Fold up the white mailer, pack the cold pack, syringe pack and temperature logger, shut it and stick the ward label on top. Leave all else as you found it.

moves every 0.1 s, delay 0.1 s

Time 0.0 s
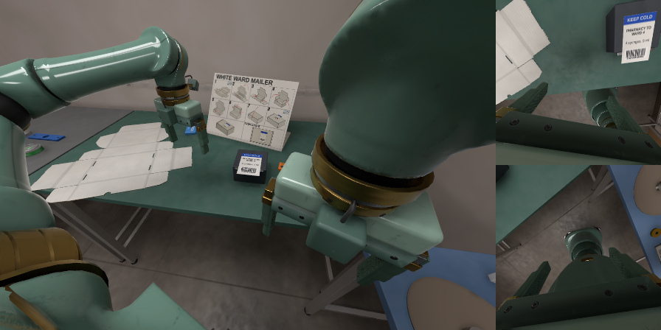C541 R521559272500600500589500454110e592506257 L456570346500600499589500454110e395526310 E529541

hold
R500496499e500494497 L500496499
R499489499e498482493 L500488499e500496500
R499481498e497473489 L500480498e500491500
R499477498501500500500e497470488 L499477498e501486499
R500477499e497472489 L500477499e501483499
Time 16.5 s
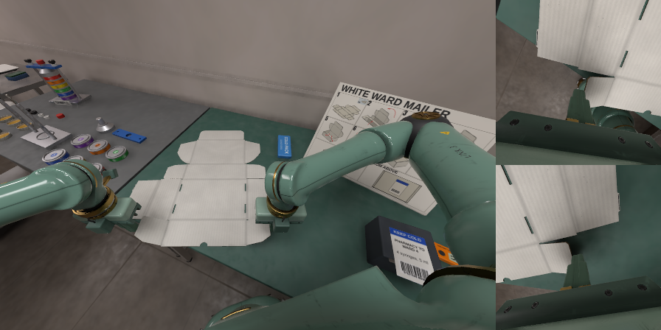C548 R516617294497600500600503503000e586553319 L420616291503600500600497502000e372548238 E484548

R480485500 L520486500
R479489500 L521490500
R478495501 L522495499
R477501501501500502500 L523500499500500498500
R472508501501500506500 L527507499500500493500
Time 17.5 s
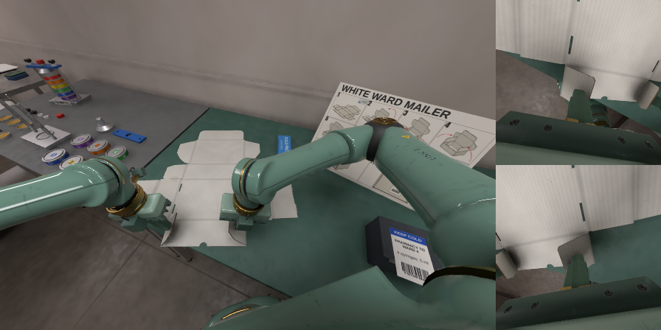C548 R491616293476597499597524503000e572561320 L446615291525597500597475502000e377553247 E484548

R492516500501500512500 L509517500500500489500
R497510500 L504511500501500494500
R499505500500500502500 L501505500
hold
hold
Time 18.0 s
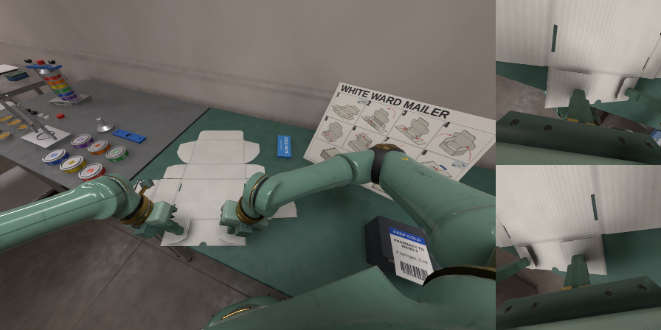C548 R486623293460591499591540503000e578572315 L451623291541591501591459502000e376560243 E484548

hold
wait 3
L499501500
hold
hold
hold
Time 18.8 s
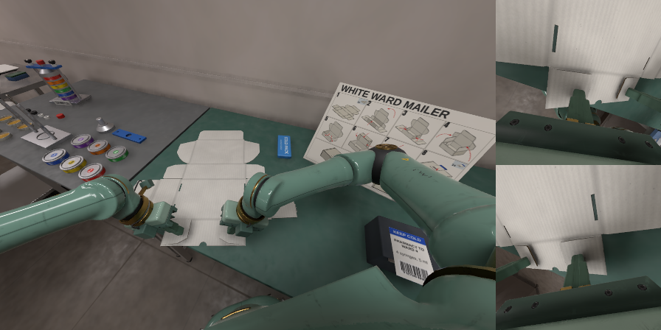C548 R486623293459591499591541503000e578572315 L451624291541591501591459502000e376561243 E484548

L500501499
L500503499
hold
hold
R500492500500500494500 L495490500499500506500
R503481500500500488500 L489477501499499512500
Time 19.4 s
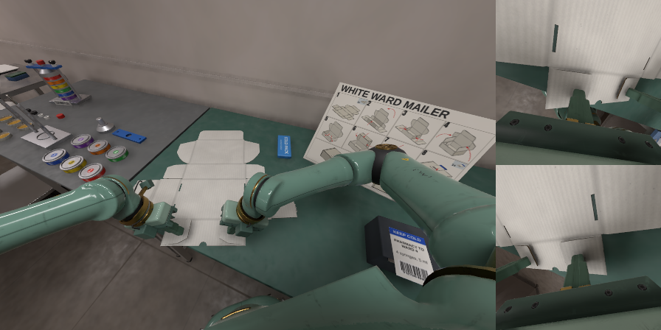C548 R486622293463593499593537503000e576570316 L450622291538593501593462502000e376559244 E484548

R514473501500500485500 L480472501500499516500
R528475502500500483500 L472475502500500517500
R540486513500500482500 L461487513500500517500
R546498527500500484500 L454499527500500516500
R541505540499500489500 L460505541500500511500
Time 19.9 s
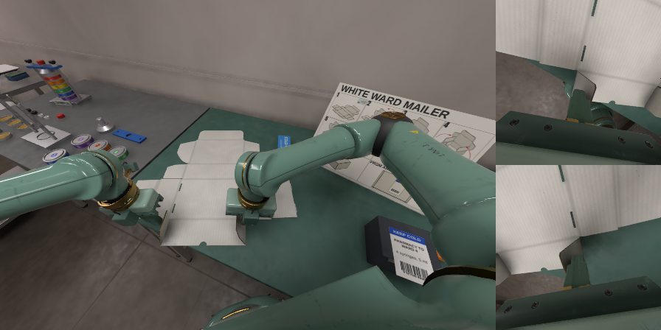C548 R502614300491600500600509503000e577554322 L432614297509600500600491503000e376548248 E484548

R531506549499500494500 L471506550500500506500
R524507555500500497500 L478507555500500503500
R520507557e516505493 L481507558
R518507557 L482507559
R518508557 L483507559
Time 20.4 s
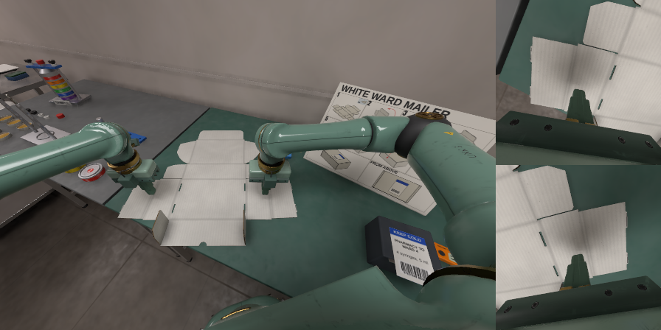C548 R513618327497600499600503503000e587554318 L420617323504600499600496503000e384550259 E484548

R515512554 L486511555
R511516547 L490515549502500501500
R506517533 L495518534
R502515519 L499516519
R500508508 L500509508
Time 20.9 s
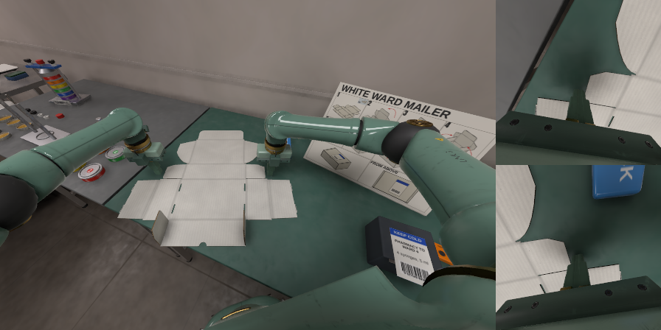C548 R518626350497600499600503503000e585558318 L413625346504600499600496503000e405555276 E484548

L500503503
hold
hold
hold
hold
L500502501
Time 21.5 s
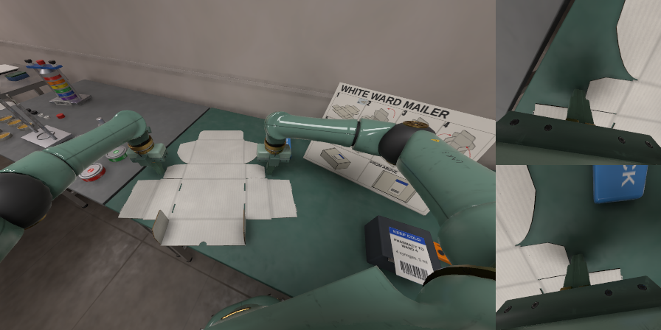C548 R518626352497600499600503503000e584559319 L413627348504600500600496503000e408557278 E484548

L500503501
hold
L500501501
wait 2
L500503501
L500505501
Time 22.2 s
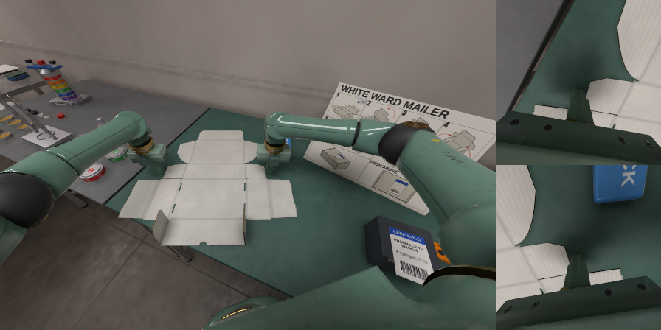C548 R518626352497600499600503503000e584559319 L413628348504600500600496503000e409557278 E484548

hold
hold
R497502502 L501502500500501500500
R495501502 L503500500
R493500502 L505500500
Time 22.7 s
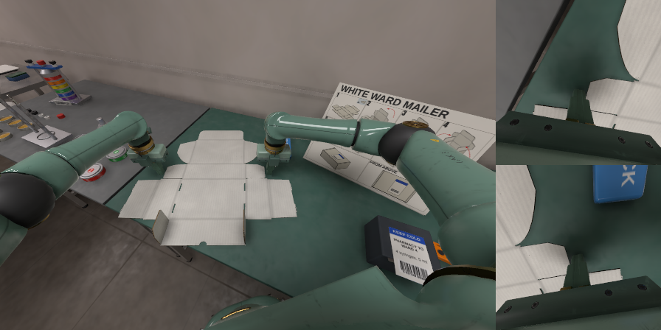C548 R518626352497600500600503503000e583559319 L413628348503600500600497502000e409557278 E484548

R493500501 L506500500
R495500500 L504499499
R498499499
R498496499 L502496500
R497493499 L502493500
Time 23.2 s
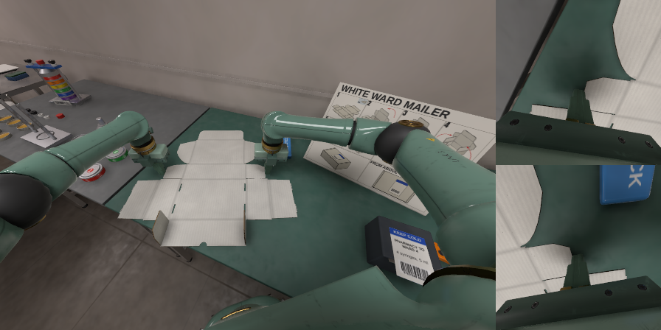C548 R516626352497600500600503503000e582559319 L415627348503600500600497502000e408557277 E484548

R496488499 L504488500
R495483499 L506484500
R492480499 L509480500
R488478499 L513478499
R483478499 L517478499
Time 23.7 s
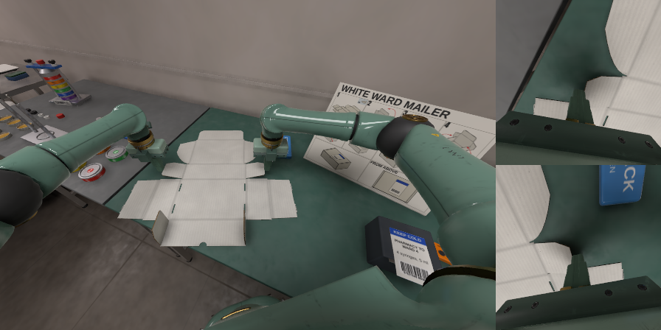C548 R515620352498600500600502503000e581555320 L416621348503600500600497502000e407554277 E484548

R480480499 L520482499
R478485499 L522486500
R477490499 L523490500
R477496500 L523496499
R476502500500500502500 L524502499500501498500
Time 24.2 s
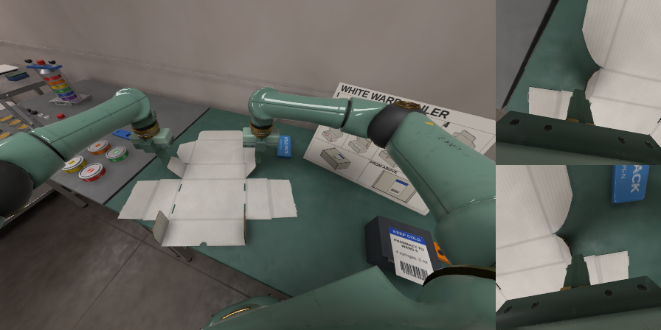C548 R505609352497600500600503503000e574550323 L425611348503600500600497502000e407549279 E484548

R473510500500500506500 L528510499499501493500
R469511500500500512500 L531512500500500488500e505508502
R470514499501500516500 L531515499500500485500
R473519499501500518500 L529519499500501483500
R478522500500500518500 L522522500500501482500
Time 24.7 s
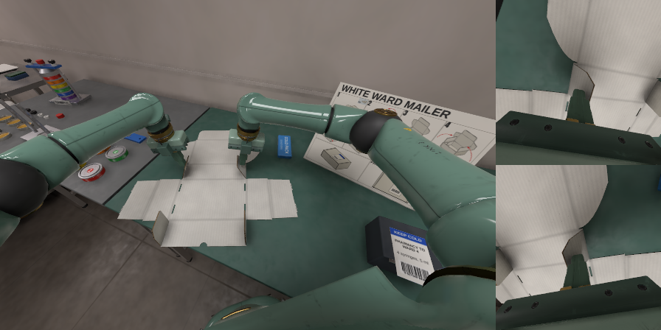C548 R489615351479598499598521503000e568559322 L442616348521598500598479502000e411555279 E484548

R484522500500500516500 L515522500500500484500
R492517499501500511500 L509517499500499490500
R497510499501500506500 L505510499500500495500
R499504499 L502504499
hold
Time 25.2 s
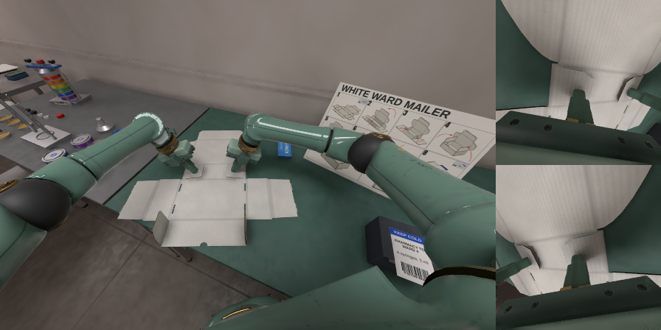C548 R483623351460591499591540503000e571567319 L448625348540591500591460502000e413562278 E484548

hold
hold
hold
R502492498499500494500 L498491500500499506500
R507481497499499488500 L493480500500498512500
R517473498500499484500 L482474500500498516500
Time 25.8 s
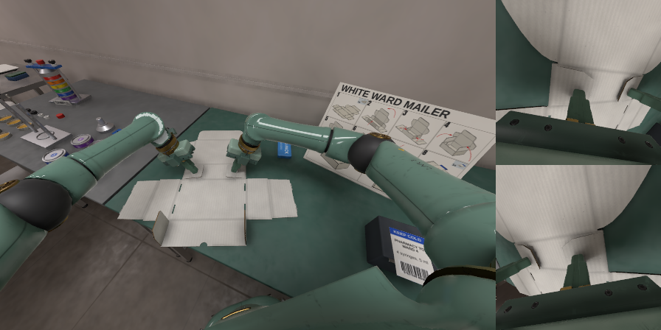C548 R483622351462593498593538503000e570566319 L448623348537593501593463502000e412561278 E484548

R527474498501498482500 L473476496500499517500
R534485492502490483500 L467485486500500517500
R535496483502480485500 L468497474500500515500
R525500475502474489500 L484502462499501510500
R511500470502471494500 L504503454499502505500
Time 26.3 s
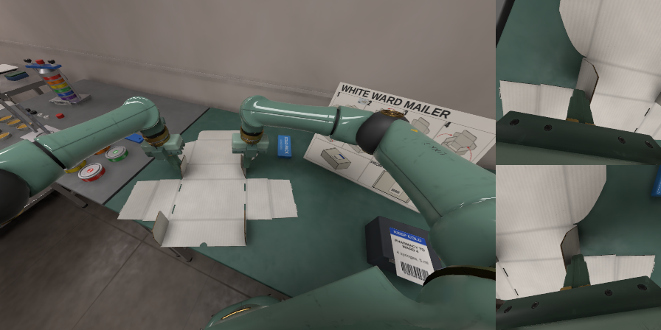C548 R498613347491600500598509519000e572554322 L434614342508600501600492504000e403551275 E484548

R499502470501470497500 L520504452499504502500e479495485
R490503473500469498500 L529505453499506500500
R483503482500469498500 L528505453499507500500
R478504491500470498500 L522506450499507500500
R474505497500470498500 L513507446499507499500
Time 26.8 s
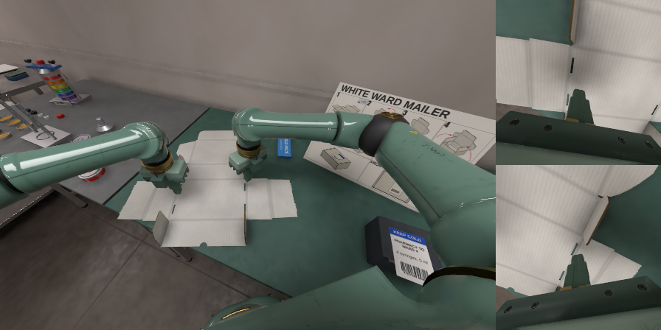C548 R496615334497600500572502569000e570556322 L444616318503600501600497495000e392550267 E484548

R472505500501470498500 L507508443499507499500
R470507504501470499500 L505507442499507499500
R469509507500470500500 L504508442499507500500
R468511510500470500500 L503508442499507500500
R469510511501472501500 L503507446499507500500
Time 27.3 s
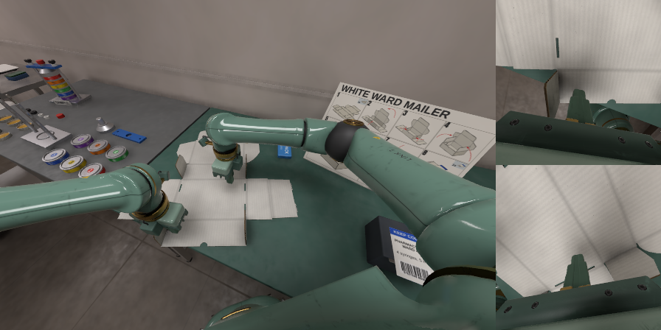C548 R481618334500600499523501597000e553561321 L449620288503600501598497483000e383552258 E484548

R481506506501483501500 L502504466499505499500
R494502502 L502501487
L502500498
hold
hold
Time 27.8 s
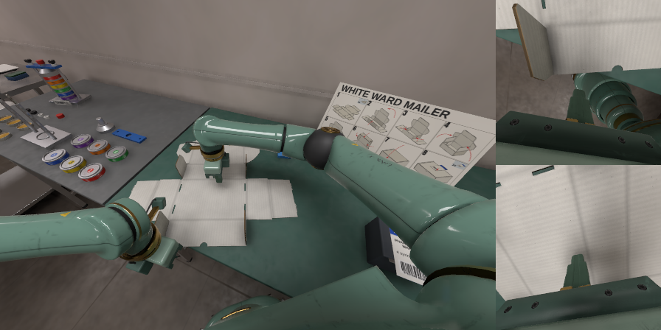C548 R472621337500600500496500600000e543563319 L450622273504600500597496476000e380554253 E484548

hold
hold
R500499500 L501500499
hold
hold
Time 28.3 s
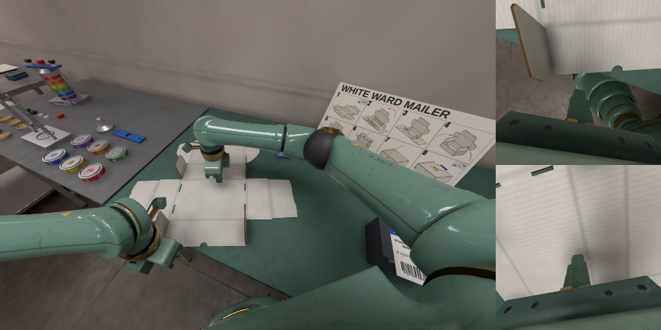C548 R472621337500600500496500600000e543563319 L450622273504600500597496476000e380554253 E484548

hold
R501500499500499500540 L502498500500500501540
R501501499500499500540 L503497501500499501540
R501505500500500500540 L502498501501499500540
R500510500500500500540 L500499502501500500540
R500513499500500500540 L500500504500500500540
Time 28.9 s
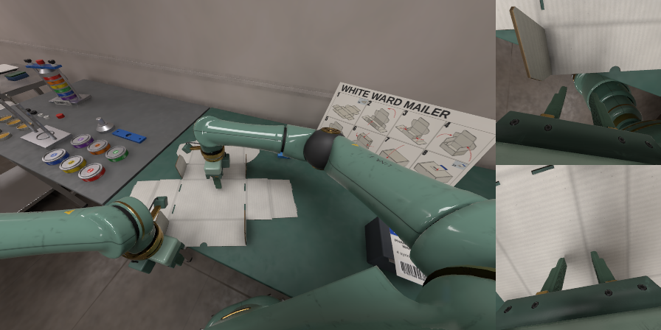C548 R472622337500600500496500600047e543564319 L451621274503600500597497477044e381553254 E484548

R500514499500500500524 L500499506500500500519
R500509500 L500497507
L500494508
L500488509
L500483510
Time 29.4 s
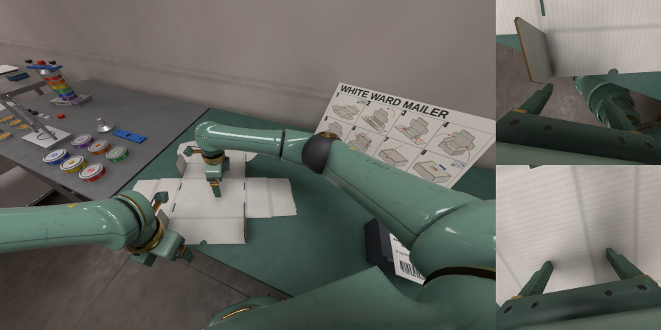C548 R472626337500600500496500600099e542566318 L451620277503600501597497476092e382552256 E484548

L499479515
L499479519
L499481524500500499500
L500483528500500498500
L500488531501501498500e503497505
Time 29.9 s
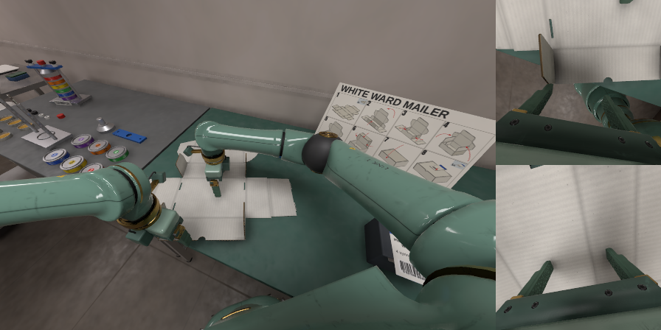C548 R472625338500600500496500600100e542566318 L451610285504600500597496477092e382545258 E484548

L500492533501501497500e504503505
L499499532501501496500
L498504530501501496500
L499510524500501497500
L499513519
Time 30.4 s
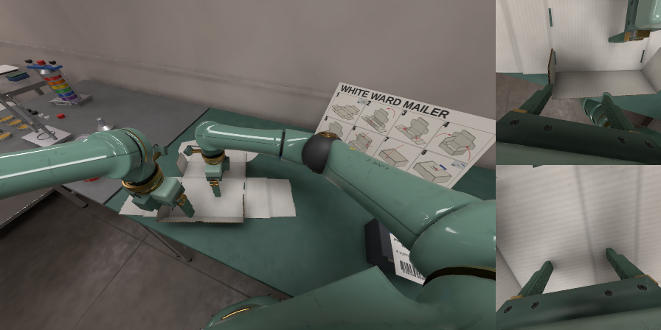C548 R471625338499600500496500600100e542566318 L450605301509600501597492477092e385544262 E484548

L499513510499501498500
hold
hold
L499510498498500497500
R503507500
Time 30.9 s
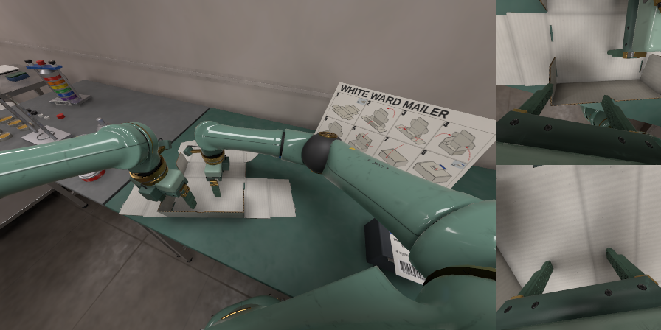C548 R471625338499600500496500600100e542566318 L450606306508600502597492476091e387545264 E484548

R507497505 L500510499497496497500
R512487512 L500510500497493498500
R517482522 L501511499497495501500
R522486526 L501512497497498502500
R527492524 L501513497497499502500
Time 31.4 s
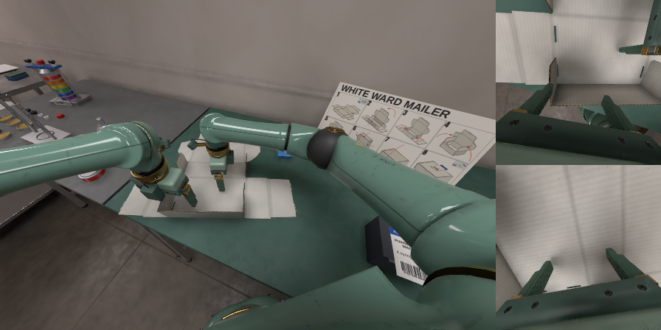C548 R476621343500600500496500600100e546563320 L450606307506600503598495482092e388544265 E484548

R530497518 L500513496497499502500
R534502511
R535506504
R522505501
R507502500
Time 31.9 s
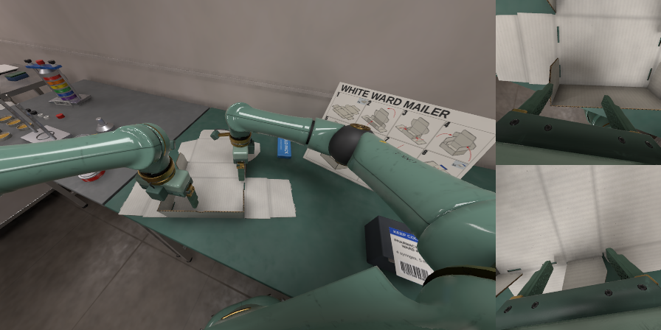C548 R493620351500600500495500600100e560563321 L450607307499600502598502482092e390542267 E484548

L500510496
hold
hold
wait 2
R498500501
hold
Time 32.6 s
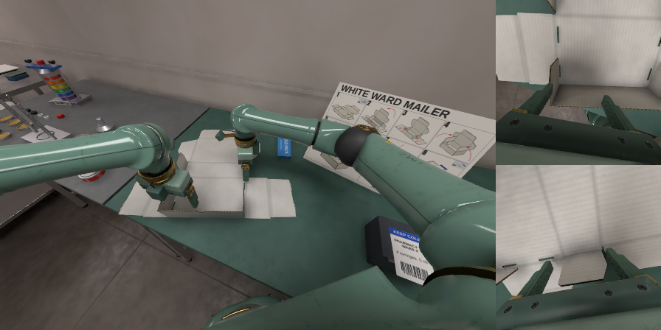C548 R495621352500600500495500600100e562563321 L450607307499600502598502482092e390542267 E484548

R499500500
hold
hold
R500500498500501500500 L500513496498499499500
R501500496500502500500 L500515496498499501500
R500498494500502500500
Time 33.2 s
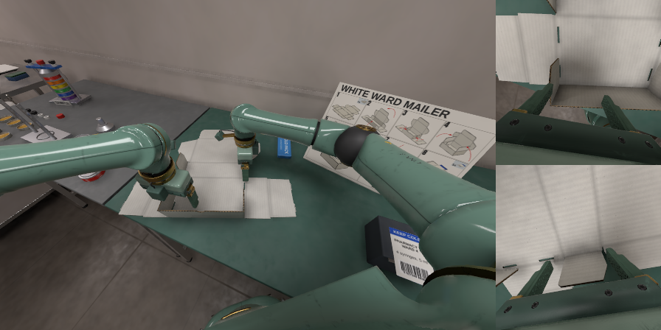C548 R495621351500600500496500600100e561563321 L450607307497600503598503482092e391542268 E484548

R499495493 L500513495497499497500
R499490493
R499486493 L500512494
R499483490
R499482486
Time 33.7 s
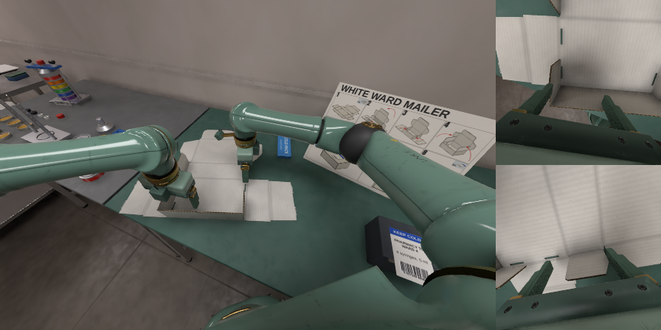C548 R495617348500600500498500600100e564561322 L450608307494600504598507482092e392542269 E484548

R499482482
R499483479
R499486476
R499490474
R500495473e504498500
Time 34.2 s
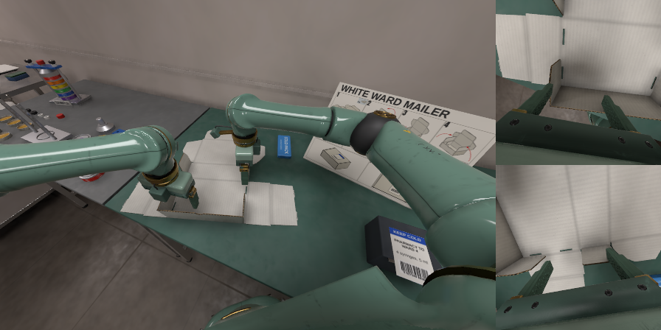C548 R495607336500600500498500600100e568554323 L450608307494600504598507482092e392542269 E484548

R499498475e502501499
R499500479
R499502483
R499505488
R500509493
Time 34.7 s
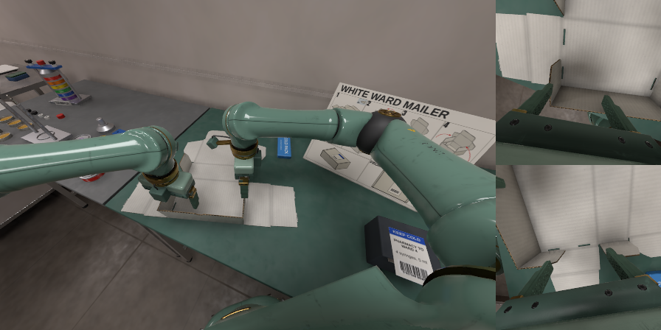C548 R496607325500600500498500600100e569555323 L449608307494600504598507481093e392542269 E484548

R500509497
hold
hold
hold
L500506496497501491500
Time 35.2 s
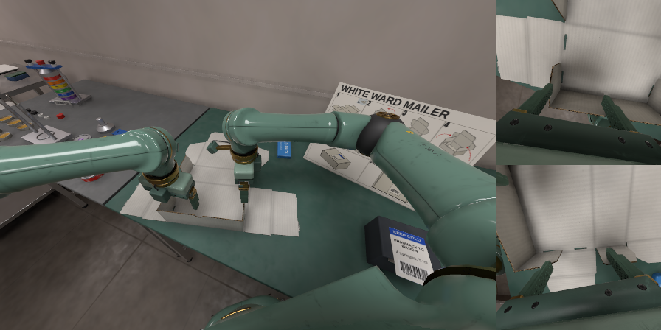C548 R496609323500600499498501600100e569556322 L450609307494600503598506482092e392543269 E484548

L500504495496504486500
L499504494497507486500
L498505492498511488500
L498506491499515492500
R500499502 L497508491499516496500
